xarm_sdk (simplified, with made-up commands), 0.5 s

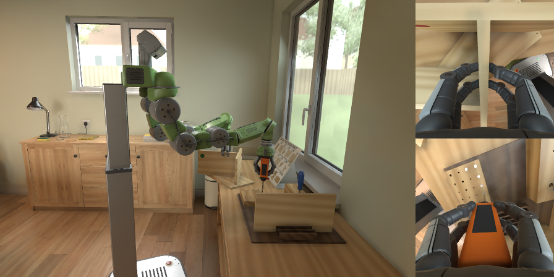R 621 -163 918, -5 -4 -100, 81 -58 -2, 29, tips 19 -22 145, 18 23 145, -18 26 146, -18 -25 146. L 592 267 907, 3 1 -100, -58 -82 -3, 7, tips 18 10 144, 18 -13 146, -18 -12 145, -18 11 144. Base. Camera -108 -1220 1362, 34 92 -20, 94 -35 1
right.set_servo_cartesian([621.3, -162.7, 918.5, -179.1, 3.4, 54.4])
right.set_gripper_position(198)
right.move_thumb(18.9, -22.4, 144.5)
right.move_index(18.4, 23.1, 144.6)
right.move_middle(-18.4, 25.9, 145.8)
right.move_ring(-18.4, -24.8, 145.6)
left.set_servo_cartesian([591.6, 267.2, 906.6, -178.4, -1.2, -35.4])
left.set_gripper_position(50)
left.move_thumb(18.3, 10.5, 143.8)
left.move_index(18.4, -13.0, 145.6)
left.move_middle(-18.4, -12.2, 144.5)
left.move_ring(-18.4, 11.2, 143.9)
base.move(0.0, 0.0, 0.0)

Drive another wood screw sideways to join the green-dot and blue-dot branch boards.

right.set_servo_cartesian([623.6, -162.3, 908.3, -179.1, 3.5, 54.4])
right.set_gripper_position(96)
right.move_thumb(17.6, 12.1, 127.3)
right.move_index(19.4, -25.7, 111.6)
right.move_middle(-17.4, -25.2, 114.8)
right.move_ring(-17.4, 25.2, 114.6)
left.set_servo_cartesian([586.1, 261.5, 880.2, -180.3, -0.2, -35.7])
left.set_gripper_position(0)
left.move_thumb(18.0, -20.9, 122.9)
left.move_index(18.4, 36.9, 106.2)
left.move_middle(-18.4, 34.7, 107.9)
left.move_ring(-18.4, -34.7, 109.1)
